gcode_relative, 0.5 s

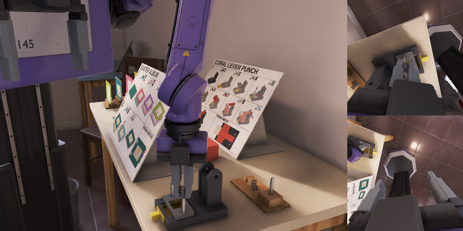R 333 -132 1134, 0 0 -100, 0 -100 0, 94. L 416 75 864, 0 0 -100, -88 -48 0, 13. Base. Camera 726 -351 1190, -59 75 -30, 79 61 -1

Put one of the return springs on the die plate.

T2 G91 G1 X2.3 Y0.4 Z-8.6 A0.0 B0.0 C0.5 S0.3
